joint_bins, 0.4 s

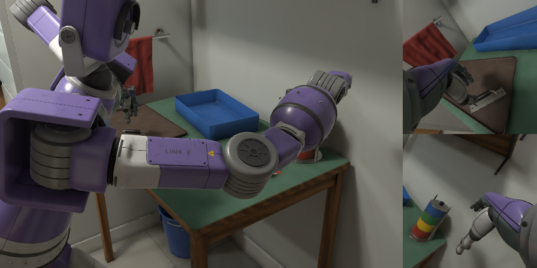R joints 107 1 -62 58 79 -35 -15, 673 198 1065, 30 49 -82, 43 70 57, 96, tips 15 -12 123, 21 106 124, 4 106 125, -13 107 122. L joints 81 147 -110 133 13 -36 119, 81 587 888, 3 10 -99, -25 -96 -11, 34, tips 15 -22 125, 24 -71 125, 6 -71 125, -10 -40 66. Torso joints 390. Base. Camera 275 -794 1461, 4 90 -43, 100 -6 -2

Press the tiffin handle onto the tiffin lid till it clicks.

127 128 128 128 128 128 128 255 128 128 128 128 128 128 128 128 128 128 128 128 143 105 101 118 97 114 151 49 128 122 128 128 134 128 128 133 128 128 128 128 129 128 128 128
